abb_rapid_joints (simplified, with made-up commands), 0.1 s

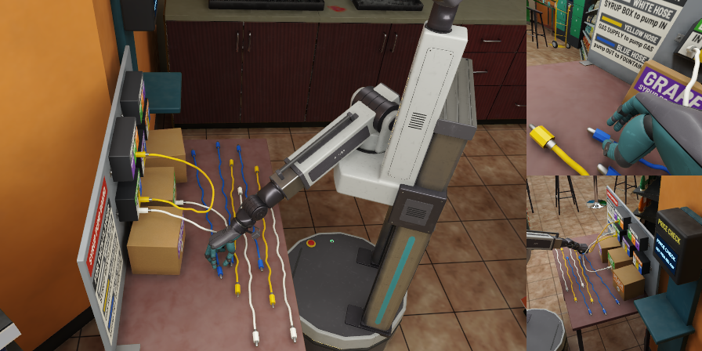R joints -49 62 54 1 -16 22, 438 487 786, -5 31 -95, 86 50 12, 23, tips 15 29 122, 24 67 123, 6 67 123, -8 32 78, -18 32 70. Torso joints 707. Base. Camera 82 1433 2095, 17 -73 -66, -96 -29 6
MoveAbsJ [-48.8,62.4,53.5,1.2,-15.9,22.3], v10, fine, tool0;
g_MoveTo 23.2;
Set_thumb [14.5,28.6,121.7];
Set_index [24.2,66.8,123.2];
Set_middle [6.4,66.9,122.9];
Set_ring [-8.3,31.6,77.8];
Set_little [-18.3,32.3,70.4];
Set_torso [706.6];
Set_base [0.0,0.0,0.0];

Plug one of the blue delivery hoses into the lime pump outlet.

MoveAbsJ [-48.8,61.0,60.0,1.5,-14.5,22.0], v300, fine, tool0;
g_MoveTo 22.9;
Set_thumb [14.6,28.7,121.7];
Set_middle [6.3,66.1,122.8];
Set_ring [-8.2,30.8,77.3];
Set_little [-17.9,32.2,70.6];
Set_base [0.0,-0.1,0.0];
